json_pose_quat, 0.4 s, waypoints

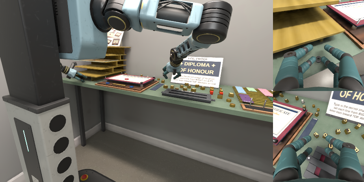R 556 -287 914, 69 32 -64, 42 -91 0, 35, tips 18 -26 131, 19 25 131, -19 25 131, -19 -25 131. L 453 406 829, 78 -31 -54, -37 -93 0, 27, tips 18 22 131, 19 -22 131, -19 -14 131, -19 14 131. Base. Camera -349 -519 1074, 85 45 -29, 47 -88 2
{"right": {"position": [0.556, -0.287, 0.914], "rotation": [0.092, -0.885, -0.194, -0.412], "gripper": 0.035, "thumb": [0.018, -0.026, 0.131], "index": [0.019, 0.025, 0.131], "middle": [-0.019, 0.025, 0.131], "ring": [-0.019, -0.025, 0.131]}, "left": {"position": [0.453, 0.406, 0.829], "rotation": [0.090, 0.862, -0.168, 0.470], "gripper": 0.027, "thumb": [0.018, 0.022, 0.131], "index": [0.019, -0.022, 0.131], "middle": [-0.019, -0.014, 0.131], "ring": [-0.019, 0.014, 0.131]}, "base": [0.000, 0.000, 0.000]}

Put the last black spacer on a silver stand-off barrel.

{"right": {"rotation": [0.092, -0.885, -0.194, -0.413], "middle": [-0.019, 0.026, 0.131], "ring": [-0.019, -0.026, 0.132]}, "left": {"position": [0.444, 0.405, 0.842], "thumb": [0.018, 0.021, 0.131], "index": [0.019, -0.021, 0.132], "middle": [-0.019, -0.007, 0.128], "ring": [-0.019, 0.007, 0.128]}}
